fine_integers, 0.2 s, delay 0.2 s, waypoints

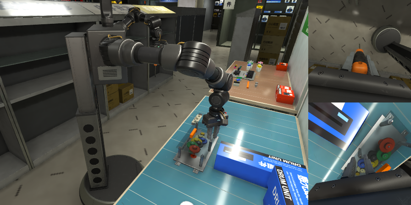R 519 -439 105, 0 0 -100, -99 -14 0, 24. L 400 379 290, 0 0 -100, -69 -72 0, 33. Base. Camera 83 -1112 661, 18 87 -45, 98 -20 2
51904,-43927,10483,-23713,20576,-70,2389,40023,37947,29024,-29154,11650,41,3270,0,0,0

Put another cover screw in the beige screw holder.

51904,-43927,10083,-23675,20610,-40,2389,40036,37946,29082,-29160,11712,51,127,-1,0,10
